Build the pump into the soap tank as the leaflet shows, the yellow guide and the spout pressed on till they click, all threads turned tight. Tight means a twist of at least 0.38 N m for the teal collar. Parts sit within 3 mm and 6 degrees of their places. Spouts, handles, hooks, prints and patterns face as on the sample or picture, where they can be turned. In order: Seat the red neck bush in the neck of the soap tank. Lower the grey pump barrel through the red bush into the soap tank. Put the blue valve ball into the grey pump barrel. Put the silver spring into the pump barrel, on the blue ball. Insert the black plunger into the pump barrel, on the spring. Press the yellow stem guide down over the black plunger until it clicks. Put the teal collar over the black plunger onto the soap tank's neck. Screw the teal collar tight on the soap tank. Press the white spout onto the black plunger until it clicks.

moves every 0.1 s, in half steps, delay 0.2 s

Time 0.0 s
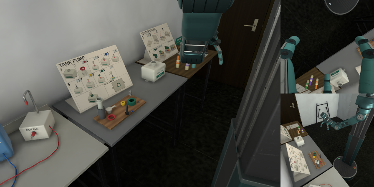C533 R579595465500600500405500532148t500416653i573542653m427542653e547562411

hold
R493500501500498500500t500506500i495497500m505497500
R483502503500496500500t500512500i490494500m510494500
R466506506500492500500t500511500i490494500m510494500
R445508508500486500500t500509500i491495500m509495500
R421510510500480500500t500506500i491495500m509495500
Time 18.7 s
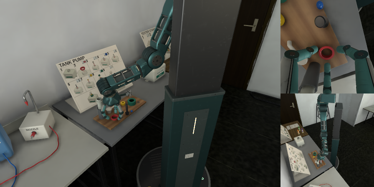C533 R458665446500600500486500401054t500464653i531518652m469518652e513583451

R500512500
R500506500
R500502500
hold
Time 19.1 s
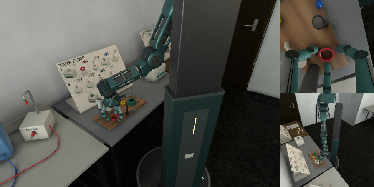C533 R458667445500600500486499401054t500465653i531518652m469518652e512582450

Rt500506500i496497500m504498501
hold
Rt500506500i496497500m504498500
Rt500504500i496497500m505497500
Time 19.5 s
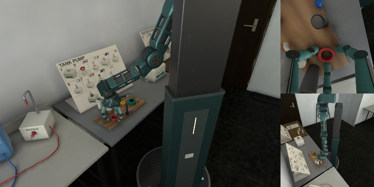C533 R458667445500600500486499401048t500469653i528516653m471516653e512582450

Rt500504499i496498499m505497499
Rt500507498i492495497m509495497
Rt500508497i491495496m510494496
hold
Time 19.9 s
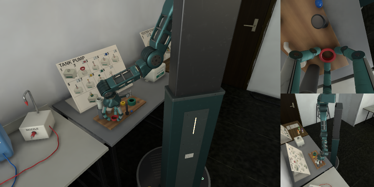C533 R458667445500600500486500401040t500473652i525515652m475515653e512582450

Rt500506498m509495497
Rt500507498i491495497m510494496
Ri490494497
hold
Rt500507497
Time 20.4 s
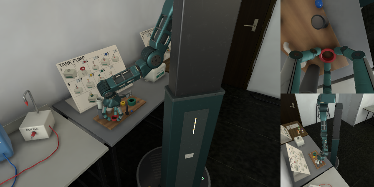C533 R458667445500600500486500401039t500473652i525514652m475514652e512582450

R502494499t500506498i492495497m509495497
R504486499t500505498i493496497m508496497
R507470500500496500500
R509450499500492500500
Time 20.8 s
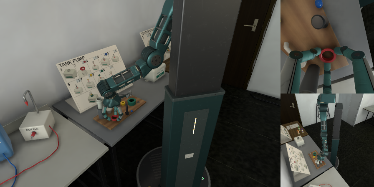C533 R459666445500600500486500401039t500474652i525514652m475514652e513583451

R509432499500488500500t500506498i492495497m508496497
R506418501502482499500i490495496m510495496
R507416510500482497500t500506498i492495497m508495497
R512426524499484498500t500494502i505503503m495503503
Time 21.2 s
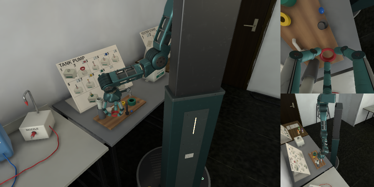C533 R460654445500600500493500400029t500477651i520512650m480511650e520586453

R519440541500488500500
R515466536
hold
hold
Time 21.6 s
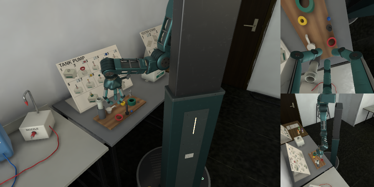C533 R463640451500600500503500400034t500474652i522513652m478512652e526588457

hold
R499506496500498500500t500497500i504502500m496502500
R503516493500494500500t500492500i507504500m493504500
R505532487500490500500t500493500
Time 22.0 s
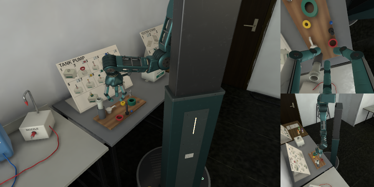C533 R464639452500600500504500400037t500472653i523513652m477513653e526588457

R506546481500486500500
R506556477500482500500i502501500m498501500
R504564475500482500500
R503562481500486500500
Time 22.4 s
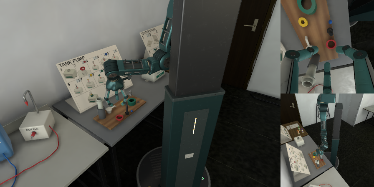C533 R465647449501600500512500401052t500465653i530517653m470517653e528588456

R502554489
R500538497500498503500
R500522500
R501510502
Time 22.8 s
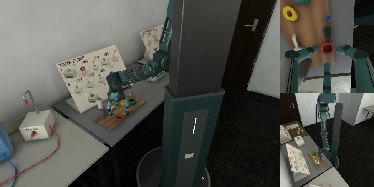C533 R465660445501600500520500402053t500465653i530517653m470517653e527588455

hold
hold
R500504500
R501512502
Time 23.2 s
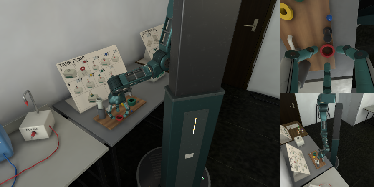C533 R465662445500600500521500402053t500465653i530517653m470517653e527588455

R503518500
R503520500
R500516500
R500512500
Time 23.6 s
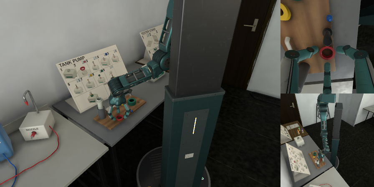C533 R466665445500600500521500402053t500465653i530517653m470517653e526588455

R500508500
hold
hold
Rt500503500i497499500m502499500
